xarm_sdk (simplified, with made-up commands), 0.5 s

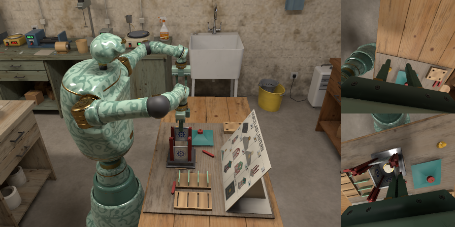R 417 19 1001, 0 0 -100, -6 100 0, 3. L 375 388 1067, 0 0 -100, 100 7 0, 40. Base. Camera 581 -1159 1839, -15 83 -53, 99 15 -4
right.set_servo_cartesian([417.1, 19.5, 1000.6, -179.9, 0.0, -176.3])
right.set_gripper_position(26)
left.set_servo_cartesian([374.5, 387.9, 1067.2, 180.0, -0.3, 93.8])
left.set_gripper_position(311)
base.move(0.0, 0.0, 0.0)

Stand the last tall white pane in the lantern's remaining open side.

right.set_servo_cartesian([417.2, 18.9, 947.0, -179.4, 0.1, -176.3])
right.set_gripper_position(3)
left.set_servo_cartesian([374.5, 387.6, 1067.2, 180.0, -0.3, 93.8])
